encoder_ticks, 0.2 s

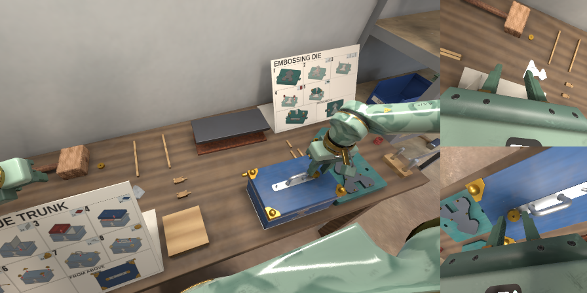R joints 90 82 -123 115 -126 68 -150, 312 -416 969, 1 1 -100, 17 98 1, 32. L joints 104 62 -123 118 -146 66 59, 475 312 1072, 49 5 -87, 10 -99 0, 44. Torso joints 471. Base. Camera 100 -26 1503, 59 -21 -78, -34 -94 0
3072,2975,649,3360,614,2824,342,32,3226,2750,644,3395,386,2803,2724,44,471,0,0,2048

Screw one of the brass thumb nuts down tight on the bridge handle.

3058,2967,646,3350,614,2805,352,32,3226,2750,644,3395,386,2803,2724,44,471,0,0,2048
